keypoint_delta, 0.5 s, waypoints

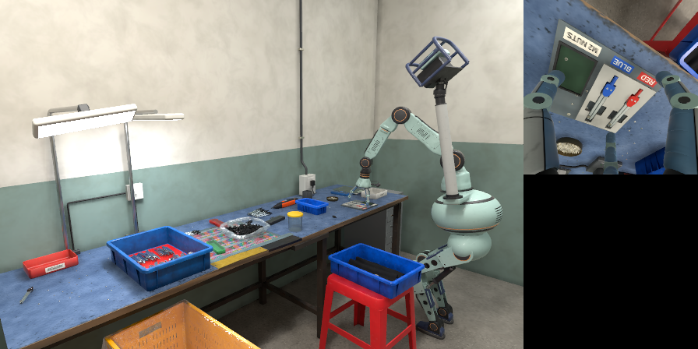R 633 578 2137, -8 100 3, -75 -4 -66, 141, tips 0 -79 147, 67 39 147, -68 39 147. Base. Camera 622, 0 18 98, 100 3 0

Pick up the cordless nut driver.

R466451500483509410492490565t500517500i480488500m520488500 B500500500
